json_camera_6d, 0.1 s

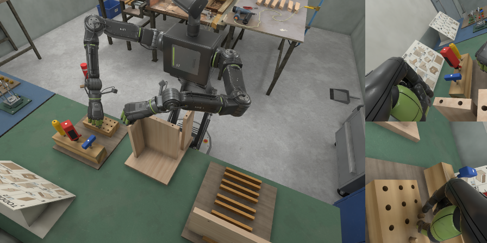R -465 16 1127, -30 69 66, 36 72 -59, 6, tips 15 31 124, 15 62 125, 6 44 75, -10 41 66, -21 40 59. L -222 -4 843, -44 55 71, 89 18 41, 0, tips 21 -44 81, 18 -47 124, 6 -43 74, -9 -40 66, -22 -39 60. Base. Camera 1778, 6 -64 -77
{"right": {"position": [-0.465, 0.016, 1.127], "rotation": [0.883, -0.065, 0.464, 0.362, 0.724, -0.588], "gripper": 0.006, "thumb": [0.015, 0.031, 0.124], "index": [0.015, 0.062, 0.125], "middle": [0.006, 0.044, 0.075], "ring": [-0.010, 0.041, 0.066], "little": [-0.021, 0.040, 0.059]}, "left": {"position": [-0.222, -0.004, 0.843], "rotation": [-0.102, -0.815, 0.571, 0.894, 0.177, 0.412], "gripper": 0.000, "thumb": [0.021, -0.044, 0.081], "index": [0.018, -0.047, 0.124], "middle": [0.006, -0.043, 0.074], "ring": [-0.009, -0.040, 0.066], "little": [-0.022, -0.039, 0.060]}, "base": [0.000, 0.000, 0.000]}

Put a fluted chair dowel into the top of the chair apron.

{"right": {"position": [-0.465, 0.016, 1.127], "rotation": [0.883, -0.065, 0.465, 0.362, 0.724, -0.587], "gripper": 0.002, "thumb": [0.015, 0.036, 0.124], "index": [0.015, 0.058, 0.125], "middle": [0.006, 0.044, 0.075], "ring": [-0.010, 0.041, 0.067], "little": [-0.021, 0.040, 0.059]}, "left": {"position": [-0.222, -0.004, 0.843], "rotation": [-0.102, -0.815, 0.571, 0.894, 0.177, 0.413], "gripper": 0.000, "thumb": [0.021, -0.044, 0.081], "index": [0.018, -0.048, 0.125], "middle": [0.007, -0.044, 0.074], "ring": [-0.009, -0.040, 0.066], "little": [-0.022, -0.039, 0.060]}, "base": [0.000, 0.000, 0.000]}
